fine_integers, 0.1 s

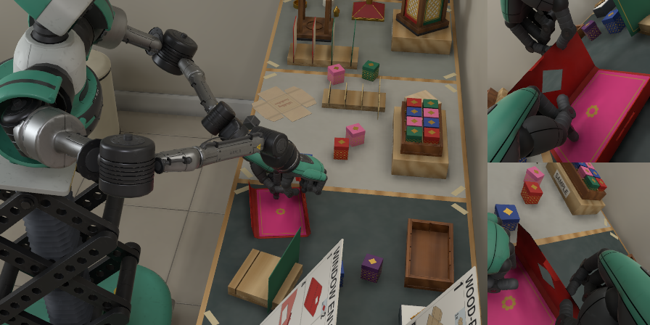R 585 -147 88, -6 1 -100, 87 49 -4, 1, tips 19 35 108, 18 56 109, 6 45 62, -10 43 56, -22 42 51. L 530 -60 14, 23 -12 -97, -88 41 -26, 0, tips 36 -82 88, 17 -48 125, 6 -44 74, -10 -40 66, -22 -38 60. Base. Camera 507 -1488 1262, -3 78 -63, 100 2 -2
58498,-14701,8750,-15563,-26684,309,104,1872,3477,10755,1836,5642,10898,636,4521,6223,-991,4325,5584,-2167,4152,5134,52980,-5977,1440,-16056,25223,-3399,0,3631,-8212,8796,1708,-4843,12467,610,-4353,7417,-989,-4007,6648,-2194,-3833,6015,0,0,0

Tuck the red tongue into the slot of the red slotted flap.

59297,-14859,9113,-15553,-26663,313,695,1772,3177,10655,1748,6248,10801,636,4421,6823,-991,4225,5784,-2167,4052,5534,52901,-5746,99,-16142,25298,-3080,0,3504,-8294,8722,1747,-4546,12375,593,-4359,7440,-987,-4007,6639,-2209,-3827,6056,6,13,2
